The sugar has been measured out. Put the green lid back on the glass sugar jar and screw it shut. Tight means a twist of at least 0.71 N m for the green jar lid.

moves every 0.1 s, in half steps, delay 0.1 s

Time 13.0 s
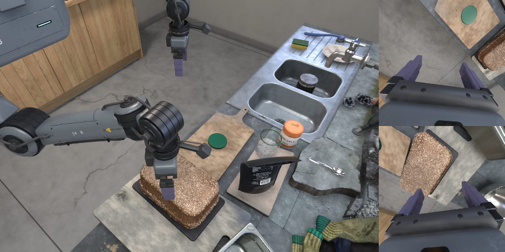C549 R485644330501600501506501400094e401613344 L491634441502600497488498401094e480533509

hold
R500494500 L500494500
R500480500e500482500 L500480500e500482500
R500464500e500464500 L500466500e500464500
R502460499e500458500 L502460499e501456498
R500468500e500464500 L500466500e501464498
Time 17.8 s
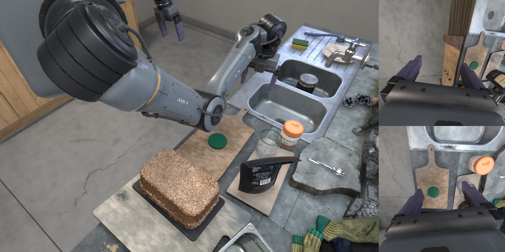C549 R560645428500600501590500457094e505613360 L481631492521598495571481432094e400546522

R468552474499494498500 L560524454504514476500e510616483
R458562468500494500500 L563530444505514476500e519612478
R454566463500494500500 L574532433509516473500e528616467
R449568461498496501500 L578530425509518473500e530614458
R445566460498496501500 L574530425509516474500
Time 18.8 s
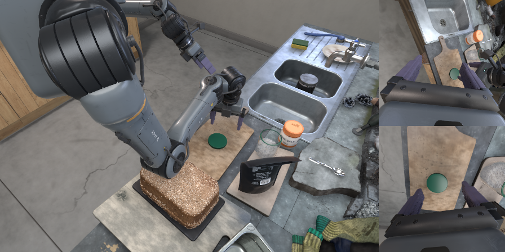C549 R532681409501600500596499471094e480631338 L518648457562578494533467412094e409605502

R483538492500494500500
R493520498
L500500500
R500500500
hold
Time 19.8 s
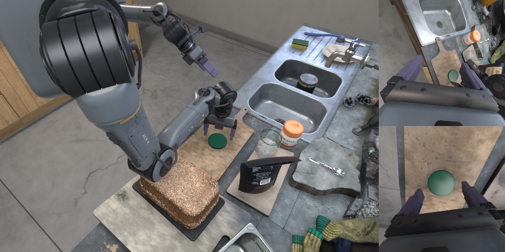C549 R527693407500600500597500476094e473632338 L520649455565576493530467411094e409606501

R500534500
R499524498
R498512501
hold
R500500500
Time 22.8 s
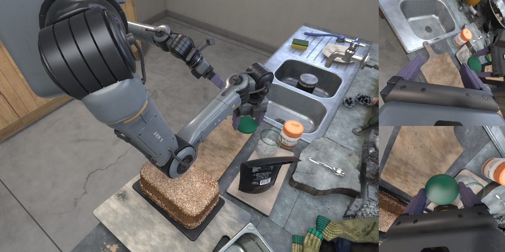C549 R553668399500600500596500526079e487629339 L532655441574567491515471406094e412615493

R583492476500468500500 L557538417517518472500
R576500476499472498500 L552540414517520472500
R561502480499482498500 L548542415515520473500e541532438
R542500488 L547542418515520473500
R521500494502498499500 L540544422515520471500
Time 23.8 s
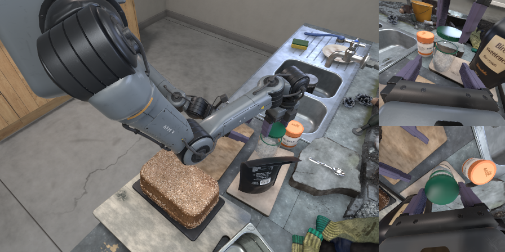C549 R574667393500600500587500549079e498623345 L556678400592527473472499404094e436629463

L511520488
hold
hold
hold
L519508493
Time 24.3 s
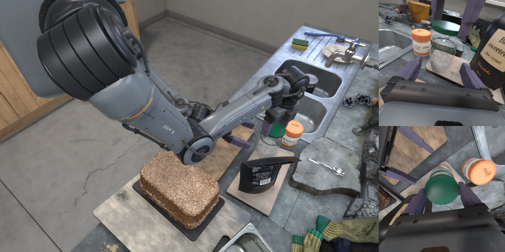C549 R574667393500600500587500549079e498623345 L558682398593526472471500404094e440629457

L540516486
L555516482
L556518484
L550516486
L542512488
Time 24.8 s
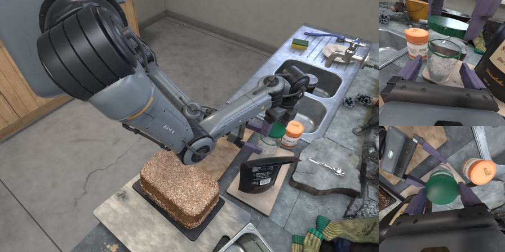C549 R574667393500600500587500549079e498623345 L570686394593526472471500404094e450628449

L533510491
L525508493
L513504496
hold
hold
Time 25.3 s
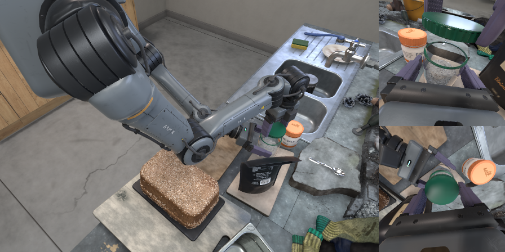C549 R574667393500600500587500549079e498623345 L577688392593526472471500404094e459625440

L500500500500500500460
L500500500500500500460
L500500500500500500460
L500500500
hold
L499498498500500500460
L500500500500500500490
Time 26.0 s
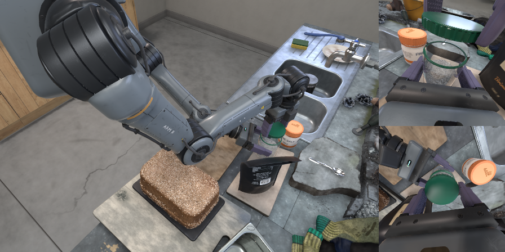C549 R574667393500600500587500549079e498623345 L577688392593526472471500404081e459625440

L500500500500500500490
R500502500 L500500500500500500490
R500518500
R500534500
R500534500
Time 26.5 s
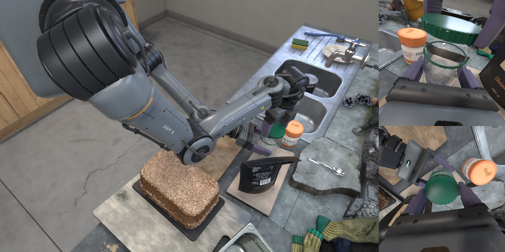C549 R574668393500600500587500549079e498623345 L577688392593526472471500404081e459625440

R500528500
R499522498
R499518498500504500500
R500510500500526500500
R499506498498554501500
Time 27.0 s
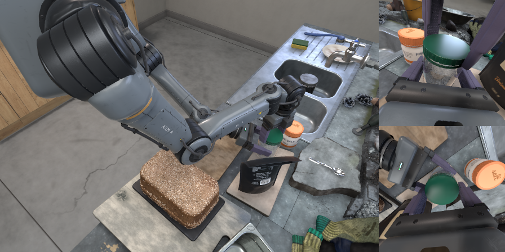C549 R574676393500600500588500548079e497624345 L577688392593526472471500404081e459625440

R499508498500580500500
R499508498500596500500
R499508498500604500500
R499506498500606500500
R498506499500606500500e507494509
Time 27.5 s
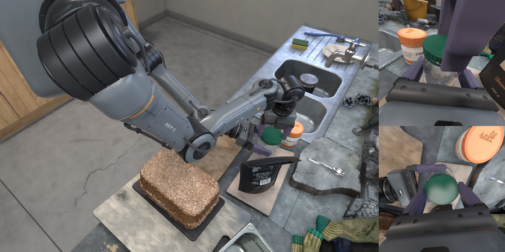C549 R574676393500600500599500485079e499622346 L577688392592526472471500404081e459625440

R498506499500602500500
R498506499501588502500
R498506499501570502500
R498506499500542500500
hold
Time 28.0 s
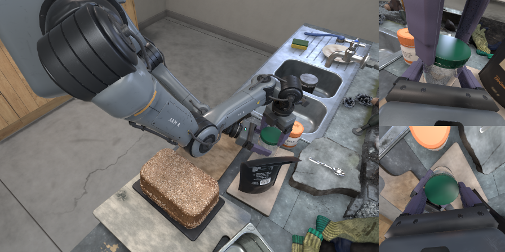C549 R574676393500600500547500412079e501620349 L577688392592526470469500405081e459625441

R498506499501512502500
hold
hold
R498506499500508500515 L500500500500492500513
hold
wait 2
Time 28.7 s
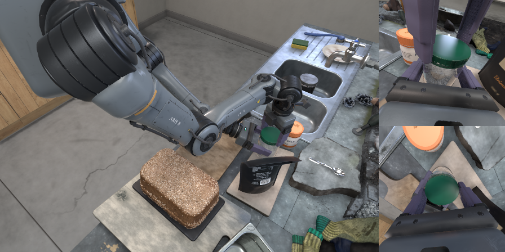C549 R574676393501600500543500410079e502620350 L577688392592526470469500405081e459624441

hold
hold
R501496502 L499498502
R500480500 L481494506
R502464499502500499500 L458490512
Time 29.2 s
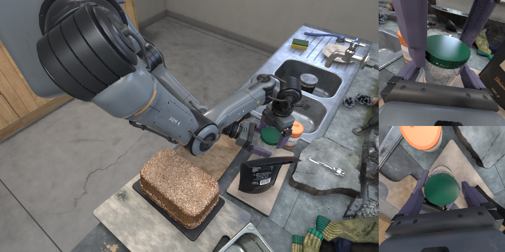C549 R574676393500600500540500408094e502620350 L577688392593526472472500404094e458625440

R506454500507500490500 L437484520
R513450502513500480500 L428474523501500502500
R519452501516500477500 L428462523503500512500e428510575
R527452499516500475500 L438450518506500521500e439500572
R532452497517500472500 L456450513507502523500e462494557
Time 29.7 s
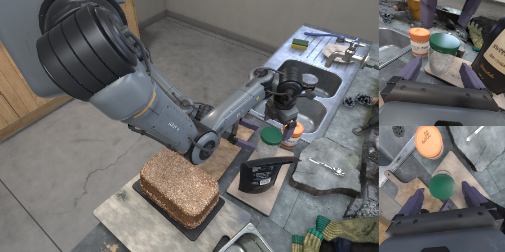C549 R576664393513599509540503408094e500622344 L560682397591530473472500404094e442629457

R536456496517500472500 L473458508506502519500e482492538
R534462494514500475500 L489476505503500512500
R530468496511500480500 L499492502
R517484495507500490500
hold
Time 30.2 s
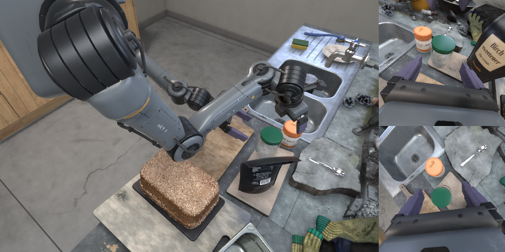C549 R585653392535591522541506409094e491625349 L553673399586544474472500404094e436628466

R500500500499500498500
hold
hold
hold
hold
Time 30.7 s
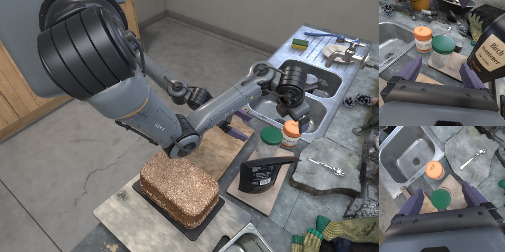C549 R586652391537590523541506409094e490625350 L553673399586544474471500404094e436628466

hold
hold
hold
hold
hold
